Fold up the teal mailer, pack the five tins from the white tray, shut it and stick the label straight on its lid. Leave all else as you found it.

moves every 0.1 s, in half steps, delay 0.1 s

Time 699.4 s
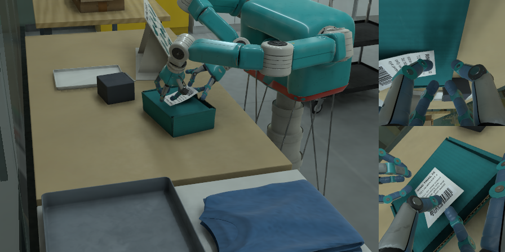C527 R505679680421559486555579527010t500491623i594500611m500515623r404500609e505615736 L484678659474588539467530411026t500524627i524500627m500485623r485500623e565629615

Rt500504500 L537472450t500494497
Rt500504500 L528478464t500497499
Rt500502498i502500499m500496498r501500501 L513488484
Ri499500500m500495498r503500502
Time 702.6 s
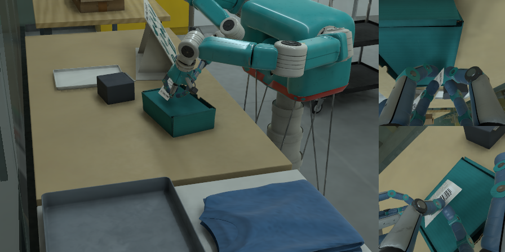C527 R497662675424563488558576530000t500497622i587500616m500510621r413500615e503606741 L490673651475588540467531411017t500515623i516500624m500485623r485500623e573626608

hold
hold
R499510502500498500500
R495522502
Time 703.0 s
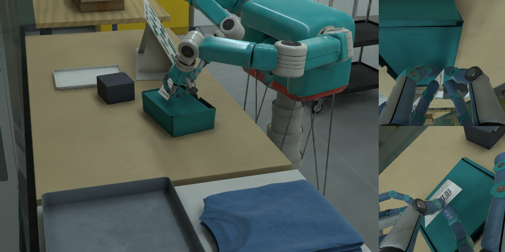C527 R497662675424563488558576530000t500497622i587500616m500510621r413500615e503606742 L490673651475588540467531411017t500515623i516500624m500485623r485500623e573626608

R495528502500498500500
R499528502500498500500
R507526505
R511524509
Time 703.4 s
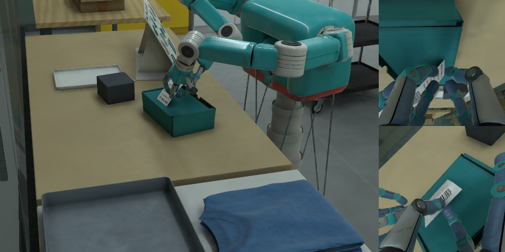C527 R496669675424564487558576531000t500497622i587500616m500510621r413500615e502609741 L490673651475588540467531411017t500515623i516500624m500485623r485500623e573626608

R513522510
R514522508497500501500
R516524509
R514526508499500502500
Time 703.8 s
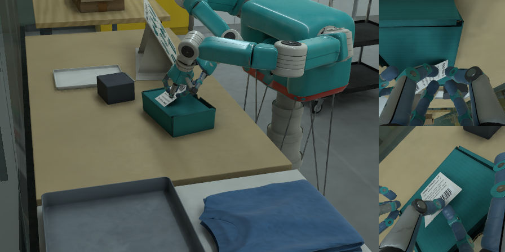C527 R499674677424563486557576530000t500497622i587500616m500510621r413500615e502612740 L490673651475588540467531411017t500515623i516500624m500485623r485500623e573626608

R512526507
R512526507498500504500
R510526506498500504500
R509524506498500504500
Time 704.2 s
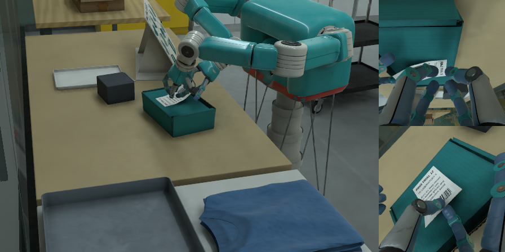C527 R501681679422562486556577530000t500497622i587500616m500510621r413500615e502616739 L490673651475588540467531411017t500515623i516500624m500485623r485500623e573626608

R505514504
hold
hold
hold
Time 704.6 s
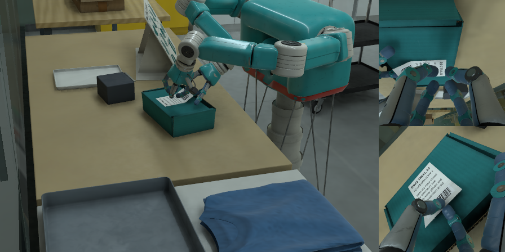C527 R502683679422560486555578529000t500497622i587500616m500510621r413500615e503618737 L490673651475588540467531411017t500515623i516500624m500485623r485500623e572626608

hold
R502494501 L481514546
R500492500m500499500 L462532588
R500494500t500498500m500502500 L460538594
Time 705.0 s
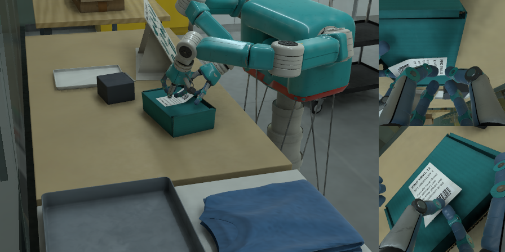C527 R502683679422560486555578529000t500497622i587500616m500510621r413500615e503618738 L487676657475588540467531411017t500515623i516500624m500485623r485500623e570626610

Rt500497500m500503500 L470536568
L486532535
L497530514
L501528503500500500500
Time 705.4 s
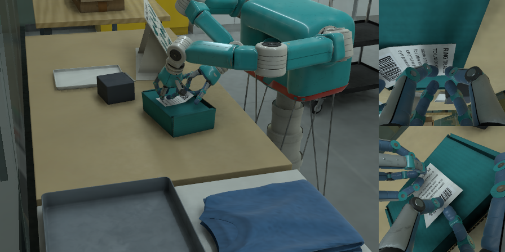C527 R501683679422561486555578529004t500494622i587500616m500512621r413500615e503618738 L482684669475588540467531411017t500515623i516500624m500485623r485500623e561631619

Rm500501500 L502526501
L503524499
R500498500 Lt500503502
Lt500505503i505500503
